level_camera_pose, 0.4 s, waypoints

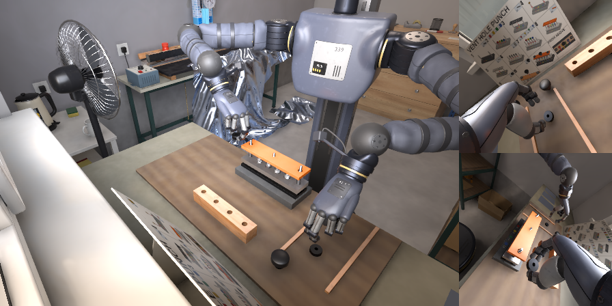R 18 438 741, 0 100 -1, 65 0 -76, 23, tips 15 27 124, 23 65 125, 6 66 126, -10 43 56, -22 42 51. L 202 500 424, 0 100 0, 72 0 70, 38, tips 15 -21 124, 23 -73 125, 6 -74 125, -10 -40 66, -21 -39 60. Base. Camera 596, -1 57 82, 100 1 0
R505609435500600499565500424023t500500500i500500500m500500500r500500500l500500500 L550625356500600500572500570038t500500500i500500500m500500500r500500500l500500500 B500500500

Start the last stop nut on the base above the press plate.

R515609436500600499572499431008t500507499i500497499m500497499 L551632354500600500572500570038
